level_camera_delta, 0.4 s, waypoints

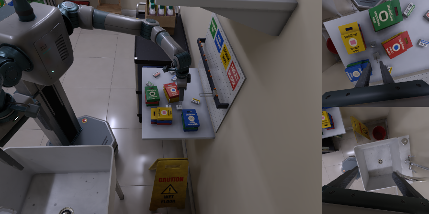R -349 569 286, 0 100 0, -29 0 -96, 128. L 174 843 761, 13 99 1, 5 -2 100, 32. Base. Camera 974, 5 78 62, 100 -7 0

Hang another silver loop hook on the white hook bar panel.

R500500500 L504590510497486515500 B500500500
